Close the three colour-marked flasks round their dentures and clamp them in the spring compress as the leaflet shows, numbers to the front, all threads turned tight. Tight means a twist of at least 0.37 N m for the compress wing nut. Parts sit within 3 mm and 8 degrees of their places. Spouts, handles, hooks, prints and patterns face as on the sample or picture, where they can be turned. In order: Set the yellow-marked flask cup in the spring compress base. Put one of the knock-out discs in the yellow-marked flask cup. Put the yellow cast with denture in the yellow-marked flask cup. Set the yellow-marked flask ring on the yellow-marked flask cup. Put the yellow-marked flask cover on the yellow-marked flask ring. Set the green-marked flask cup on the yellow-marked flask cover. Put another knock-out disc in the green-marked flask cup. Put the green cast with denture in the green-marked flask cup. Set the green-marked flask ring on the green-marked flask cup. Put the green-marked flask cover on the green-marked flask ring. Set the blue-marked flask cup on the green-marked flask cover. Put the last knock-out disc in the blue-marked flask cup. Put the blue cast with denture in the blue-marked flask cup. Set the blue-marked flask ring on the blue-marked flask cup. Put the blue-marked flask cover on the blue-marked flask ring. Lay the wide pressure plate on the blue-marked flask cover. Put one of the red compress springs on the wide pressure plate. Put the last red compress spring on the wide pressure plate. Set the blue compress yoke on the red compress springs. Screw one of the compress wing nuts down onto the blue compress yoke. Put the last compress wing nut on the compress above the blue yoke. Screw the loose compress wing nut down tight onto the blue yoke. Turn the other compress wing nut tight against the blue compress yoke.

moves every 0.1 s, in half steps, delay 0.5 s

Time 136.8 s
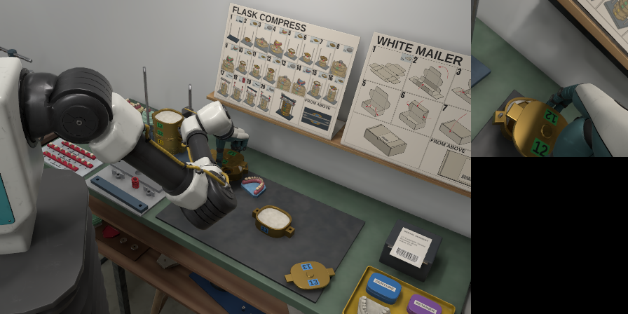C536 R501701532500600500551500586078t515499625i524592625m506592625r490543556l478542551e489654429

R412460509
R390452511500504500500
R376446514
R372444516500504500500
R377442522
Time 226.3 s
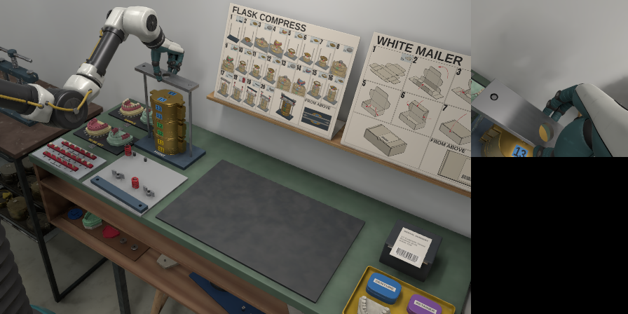C536 R451655572500600500556500583042t515518624i524575625m506575625r490543556l478541551e397641493

R496504498
R496504498
R496504498
R497504499
R496504498
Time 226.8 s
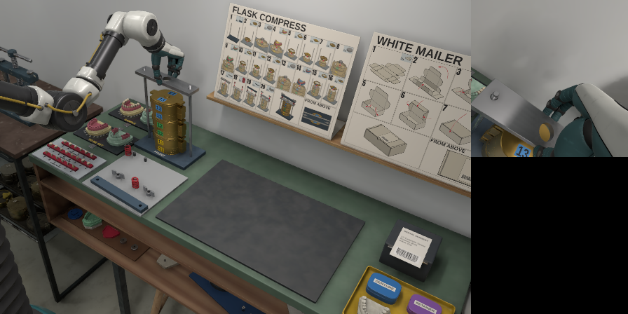C536 R451658572500600500556500583042t515518624i524575625m506575625r490543556l478541551e396642492

R496502498
R498502497
R496502498
R496504498
R496504498
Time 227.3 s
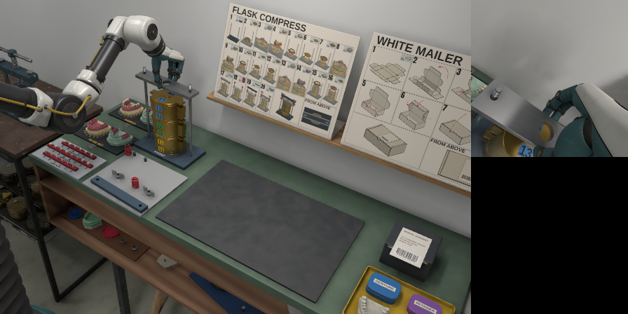C536 R451661572500600500556501583042t515518624i524575625m506575625r490543556l478541551e396643491

R496504498
R497504499
R497502499
R496502498
R496502498
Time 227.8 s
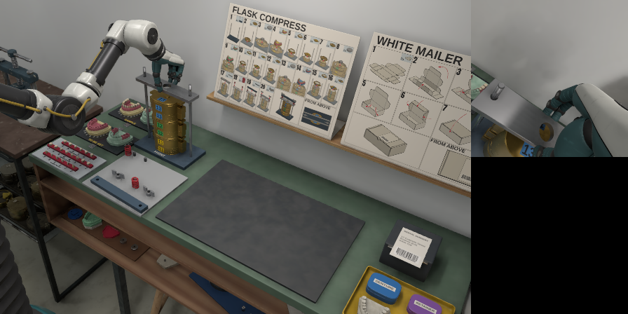C536 R451664572500600500556500583042t515518624i524575625m506575625r490543556l478541551e396644490

R496504498
R496504498t506545483i497476494m500477491
R496502498
R496502498
R496502498
